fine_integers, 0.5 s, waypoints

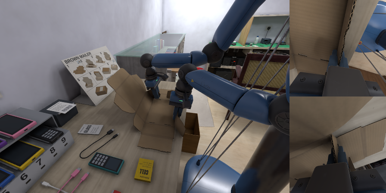R 472 -106 855, -21 -13 -97, -5 -99 15, 6. L 328 42 847, 12 3 -99, -98 -13 -12, 7. Base. Camera 266 567 1266, 34 -79 -51, -93 -37 -3
47203,-10553,85470,29819,-959,-3153,649,32847,4238,84735,-22915,20025,-1052,704,0,0,0

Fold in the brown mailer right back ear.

46293,-10646,84355,30724,-1346,1920,0,32858,4114,84733,-22948,20085,-1221,0,-5,-2,0
